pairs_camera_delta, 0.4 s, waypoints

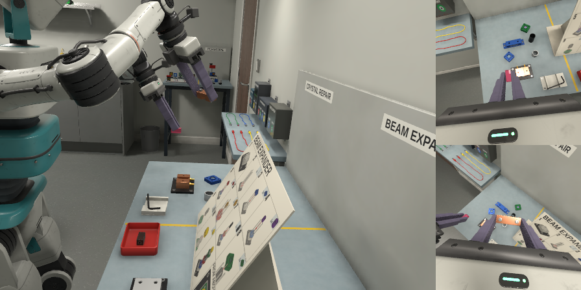R -37 -145 919, 40 71 57, 58 28 -76, 67. L -149 -66 1133, 46 84 27, -1 31 -95, 15. Base. Camera 497, 6 -95 -31

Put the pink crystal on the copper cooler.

R: position x=+0 y=-1 z=+0 rotation rx=+0.1 ry=+0.0 rz=-0.1 grip=-10 | L: position x=+23 y=+99 z=-25 rotation rx=-0.2 ry=+0.0 rz=-0.2 grip=-5 | base forward=+0 left=+0 turn_left=+0.0
